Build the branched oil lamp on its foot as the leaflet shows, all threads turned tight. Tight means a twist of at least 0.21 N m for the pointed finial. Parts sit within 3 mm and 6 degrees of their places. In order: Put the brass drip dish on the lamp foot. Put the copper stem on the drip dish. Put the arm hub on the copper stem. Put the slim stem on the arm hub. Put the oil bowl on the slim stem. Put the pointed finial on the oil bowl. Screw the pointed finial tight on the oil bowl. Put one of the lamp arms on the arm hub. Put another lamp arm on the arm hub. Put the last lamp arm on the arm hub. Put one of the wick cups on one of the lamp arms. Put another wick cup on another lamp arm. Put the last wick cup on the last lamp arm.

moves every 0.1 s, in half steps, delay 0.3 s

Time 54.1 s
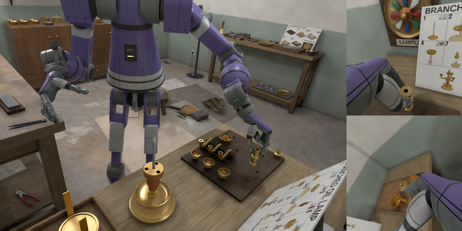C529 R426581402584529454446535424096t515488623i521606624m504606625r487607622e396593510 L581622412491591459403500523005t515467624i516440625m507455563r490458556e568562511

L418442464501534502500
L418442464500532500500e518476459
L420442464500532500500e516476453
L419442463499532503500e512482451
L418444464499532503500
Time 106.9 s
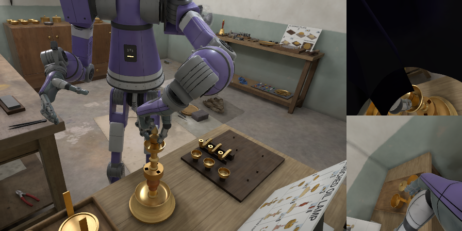C529 R426581402584530454446536424096t515488623i521606624m504606625r487607622e396594511 L492588375499600500584500446020t513472624i524437625m506438624r490457556e535544427

L501500504501492497500t501497500i500501500m500501500
L501500504500490500500t500501500i500499500m500499500
L502500503500486500500i500498500m500498500
L501502502501468497500t501501500i500497500m500498500
L500502500501446497500t501501500i500497500m500497500
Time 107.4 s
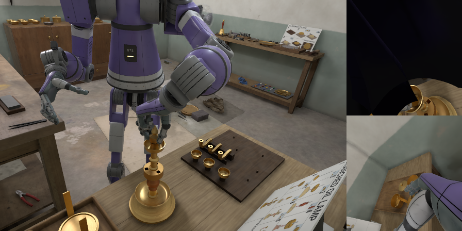C529 R426581402584530454446536424096t515488623i521606624m504606625r487607622e396594511 L492588375500600500583500444021t512473625i523437625m506438624r490457556e534544427

L503502501500424500500t502504499i500494500m500494500r500501502
L503500501498408501500t503504499r500501505e572524557
L502500499498400501500t502502500m500496501r500501505
L500500500500400500500m500498501r500501506
L499500498501400502500t501499500r500501505
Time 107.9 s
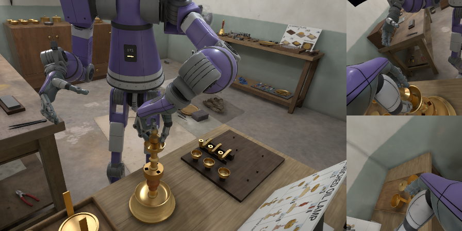C529 R426581402584529454446536424096t515488623i521606624m504606625r487607622e396594511 L492588376501600500598499480028t512476625i523433625m506433624r490457556e543549433

L499498498498400501500r500501504
L500500500498400501500
L500500500498400501500r500500501
L502500499498400501500r500500501
L501500497500398500500
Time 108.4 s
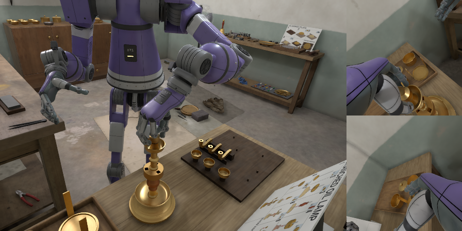C529 R426581402584529454446535424096t515488623i521606624m504606625r487607622e396593511 L492588375501600501573498569034t515478624i523429625m506429625r490459565e557552446

L501500497499398498500
L500500500501402497500t500498500i500502500m500503500
L501500502501416497500t500496500i500504500m500505500
L501500502501434497500m500505500
L501500502501464497500t500496500i500504500m500505500
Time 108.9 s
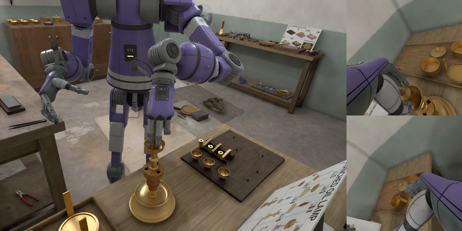C529 R426581402584530454446535424096t515488623i521606624m504606625r487607622e396593511 L492588375499600500486500599034t515478624i523429625m506429625r490460566e548560444

L500500500t500497500i500504500m500504500
L500500500502498499500t500499500i500504500
L500500500502504499500t500498500i500500499
L500502500500526500500t501493498i500501499m500503498r500500498e529490507
L500502500500554500500t501489497i499503499m500504498r500500497
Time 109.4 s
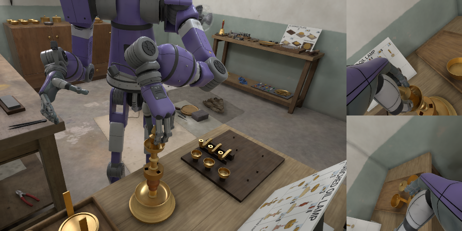C529 R426581402584529454446535424096t515488623i521606624m504606625r487607622e396593511 L493588375500600500441500581024t515474624i523434625m506436626r490460566e536564439

L500500500500578500500m500504498
L500500500500594500500i500504499m500505498r500500497
L500500500501602502500t499490498i500504499r500500497
L498500501501606502500
L498500501501606502500t498491498r500500497
